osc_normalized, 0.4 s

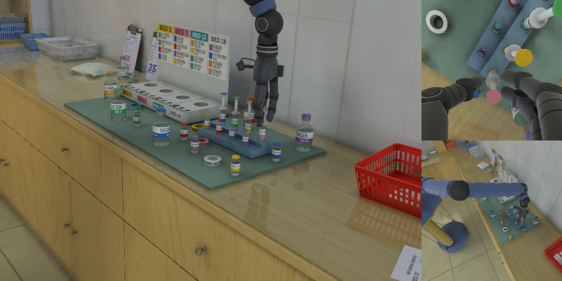R 214 -1094 126, 1 -1 -100, 98 -21 1, 30, tips 0 -27 176, 15 25 178, -15 25 178. Base. Camera -1157 -1157 544, 93 14 -34, 17 -99 4

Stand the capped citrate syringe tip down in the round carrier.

[-0.003, -0.001, -0.171, 0.000, 0.000, 0.000, 0.81, 0.000, 0.040, 0.000, 0.000, -0.038, 0.000, 0.000, -0.038, 0.000, 0.000, 0.000, 0.000]
